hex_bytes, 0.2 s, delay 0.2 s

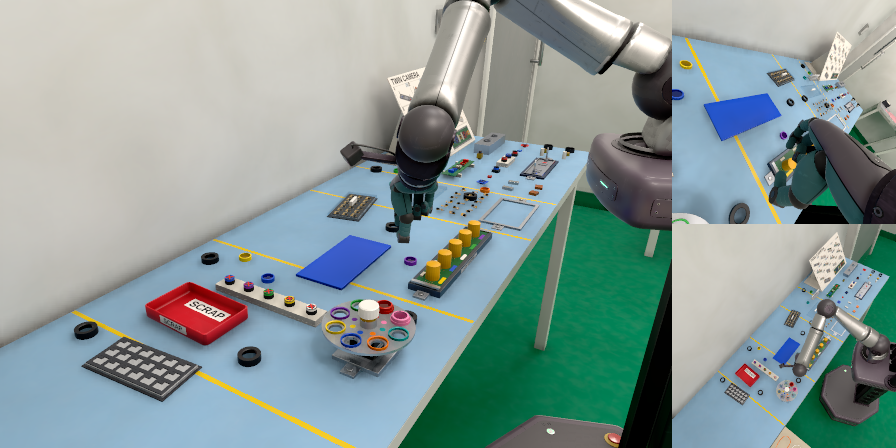R 109 390 833, -1 100 1, 3 -1 100, 22, tips 16 21 106, 17 73 107, 6 43 74, -10 40 66, -21 39 59. Base. Camera 517, 0 41 91, 100 0 0

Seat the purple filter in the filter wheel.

788A0890C7F780B831C3F800800800800800800800800800800800800800800800800800800
